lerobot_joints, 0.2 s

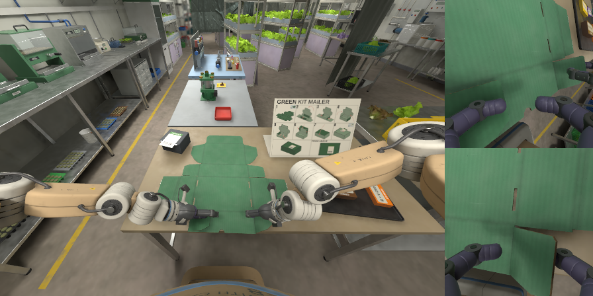R joints 85 25 -115 124 -58 -35 -89, 319 -136 32, 26 20 -95, 3 -98 -20, 37, tips 0 -27 131, 0 26 131. L joints 64 40 -108 113 -15 -15 -140, 318 42 35, 16 -72 -67, -20 -69 69, 32, tips 0 27 130, 0 -22 129. Torso joints 523. Base. Head 0 44. Camera 102 0 596, 72 0 -70, 0 -100 0
{"right_j1.pos": 85.1, "right_j2.pos": 24.7, "right_j3.pos": -115.0, "right_j4.pos": 123.5, "right_j5.pos": -57.7, "right_j6.pos": -35.3, "right_j7.pos": -89.2, "right_grip.pos": 29, "right_thumb_x.pos": 0.0, "right_thumb_y.pos": -27.4, "right_thumb_z.pos": 131.2, "right_index_x.pos": 0.0, "right_index_y.pos": 26.4, "right_index_z.pos": 130.9, "left_j1.pos": 64.4, "left_j2.pos": 39.7, "left_j3.pos": -107.5, "left_j4.pos": 112.8, "left_j5.pos": -15.0, "left_j6.pos": -15.3, "left_j7.pos": -139.9, "left_grip.pos": 25, "left_thumb_x.pos": 0.0, "left_thumb_y.pos": 26.5, "left_thumb_z.pos": 130.3, "left_index_x.pos": 0.0, "left_index_y.pos": -21.8, "left_index_z.pos": 129.1, "t1.pos": 522.6, "forward.pos": 0.0, "left.pos": 0.0, "turn_left.pos": 0.0, "pan.pos": 0.0, "tilt.pos": 44.1}

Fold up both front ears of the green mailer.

{"right_j1.pos": 82.9, "right_j2.pos": 32.8, "right_j3.pos": -111.6, "right_j4.pos": 125.8, "right_j5.pos": -46.8, "right_j6.pos": -33.5, "right_j7.pos": -102.1, "right_grip.pos": 28, "right_thumb_x.pos": 0.0, "right_thumb_y.pos": -26.9, "right_thumb_z.pos": 130.9, "right_index_x.pos": 0.0, "right_index_y.pos": 25.6, "right_index_z.pos": 130.3, "left_j1.pos": 63.9, "left_j2.pos": 39.6, "left_j3.pos": -107.6, "left_j4.pos": 112.3, "left_j5.pos": -14.6, "left_j6.pos": -14.8, "left_j7.pos": -140.2, "left_grip.pos": 29, "left_thumb_x.pos": 0.0, "left_thumb_y.pos": 26.6, "left_thumb_z.pos": 130.3, "left_index_x.pos": 0.0, "left_index_y.pos": -26.7, "left_index_z.pos": 131.1, "t1.pos": 522.5, "forward.pos": 0.2, "left.pos": -0.1, "turn_left.pos": 0.0, "pan.pos": -0.1, "tilt.pos": 44.0}
